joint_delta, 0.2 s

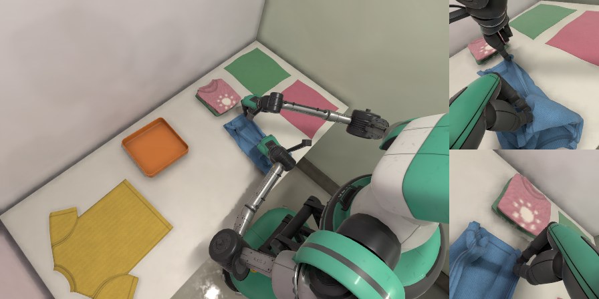R joints 37 35 -43 92 17 -70 47, 568 -204 44, -1 -6 -100, 99 -13 0, 0, tips 17 35 126, 17 49 125, 6 45 62, -10 43 56, -22 42 51. L joints 47 19 -79 107 18 -65 73, 372 -141 61, -11 -30 -95, -94 33 0, 0, tips 14 -40 125, 16 -53 126, 7 -45 62, -10 -43 56, -22 -42 51. Torso joints 278. Base. Camera 235 414 992, 26 -39 -88, -71 -69 10

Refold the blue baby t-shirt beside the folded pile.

R507489488492481486502500t499521493i502485493m500500500r500500500l500500500 L495511504503506515499500t506465483i507534482m500501501r500500500l500500500
